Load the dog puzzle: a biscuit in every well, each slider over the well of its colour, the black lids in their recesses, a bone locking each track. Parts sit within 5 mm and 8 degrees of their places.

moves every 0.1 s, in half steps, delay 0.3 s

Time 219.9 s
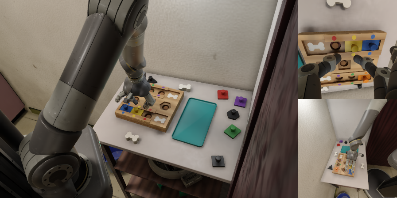C546 R477696436497599514416490553031t500472675i530613666m500526677r470613666e483549368

R599498469502526495500i500504496r500504496
R601500468501526493500i500502498r500503497
R599500469499526494500i500503497r500505496
R599500469500526496500i500505496
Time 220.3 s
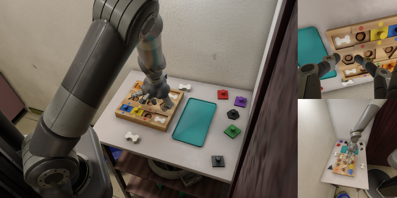C546 R496695430502599514427491568033t500471676i530622659m500527678r470621660e487549359

R599500469500526496500
R599500469499526494500r500501499
R599500469499524494500i500501499
R597500470499524494500
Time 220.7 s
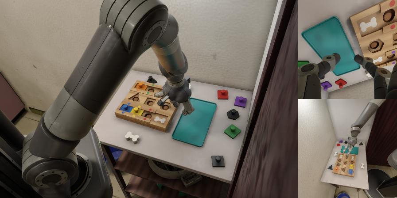C546 R522695422509599513444494582033t500471676i530625657m500527678r470625657e492551355

R599500469499526494500
R599502469499526494500
R597508470497526495500
R596516471497524495500
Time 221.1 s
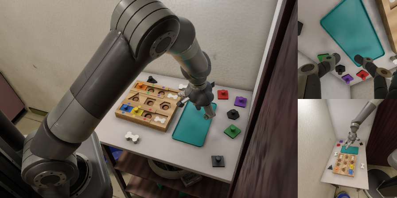C546 R544695415515598510461497592033t500471676i530625656m500527678r470625657e496554352

R585536476497522495500
R567552482500518496500
R537550489500510496500
R513536495
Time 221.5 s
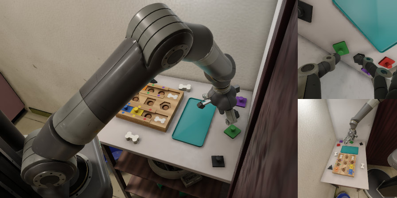C546 R564701409519598505478500598033t500471676i530625657m500527678r470625657e503563353

R502518499
R498506501
hold
R498498501500500500500
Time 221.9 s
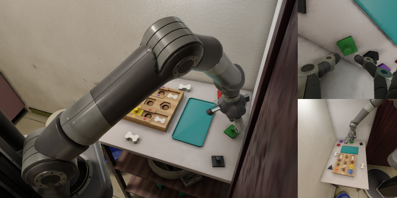C546 R568708408520598504481500598033t500471676i530625657m500527678r470625657e506569356

hold
R500502500
R500516500
R500526500
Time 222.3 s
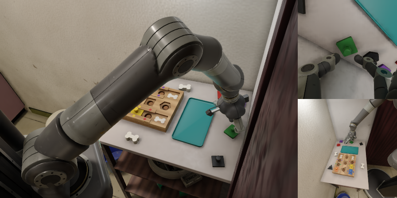C546 R568708408520598504481500598033t500471676i530625657m500527678r470625657e506569356

R500526500
R499518498
R499510498
R500502500
